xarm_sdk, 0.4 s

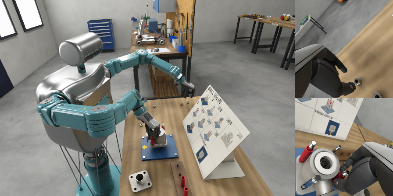R 461 -65 118, 0 0 -100, 91 -40 0, 12, tips 16 28 124, 16 65 125, 7 44 64. L 581 468 61, 0 0 -100, -95 -30 0, 16, tips 15 -25 124, 15 -69 125, 6 -43 74. Base. Camera 675 -712 740, -29 81 -51, 95 31 -5
right.set_servo_cartesian([460.6, -65.4, 117.9, -180.0, -0.1, 66.1])
right.set_gripper_position(106)
right.move_thumb(15.6, 27.7, 124.1)
right.move_index(15.6, 64.9, 125.3)
right.move_middle(6.6, 44.3, 63.5)
left.set_servo_cartesian([580.8, 468.1, 60.5, -179.9, -0.1, -72.2])
left.set_gripper_position(145)
left.move_thumb(15.2, -24.7, 124.0)
left.move_index(15.0, -68.9, 125.1)
left.move_middle(6.0, -43.3, 74.4)
base.move(0.0, 0.0, 0.0)

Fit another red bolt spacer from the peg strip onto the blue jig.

right.set_servo_cartesian([460.6, -65.4, 131.9, -180.0, -0.1, 66.1])
right.set_gripper_position(120)
right.move_thumb(15.7, 26.7, 124.1)
right.move_index(15.6, 66.9, 125.3)
right.move_middle(6.6, 44.3, 69.5)
left.set_gripper_position(148)
left.move_thumb(15.0, -25.0, 124.2)
left.move_index(15.2, -68.5, 125.2)
left.move_middle(5.9, -43.4, 74.6)
base.move(-0.1, 0.2, 0.0)
